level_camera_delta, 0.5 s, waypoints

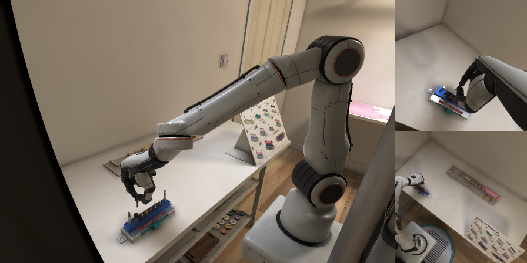R -155 502 584, -1 100 0, -76 0 65, 0, tips 25 51 155, 26 77 157, 9 64 90, -15 61 80, -32 59 73. Base. Camera 1406, 3 41 91, 100 -7 0

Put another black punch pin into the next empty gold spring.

R514508490501500499501t500504498i501496498m500499500r500500500l501500500 B500500500
